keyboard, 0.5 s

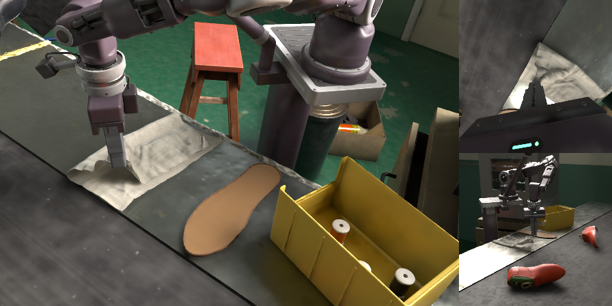R -131 524 588, 9 100 2, -18 0 98, 3. Camera 1380, 7 64 77, 99 -11 0

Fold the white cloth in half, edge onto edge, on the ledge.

> d6 f36 s21 e2 j2 z2
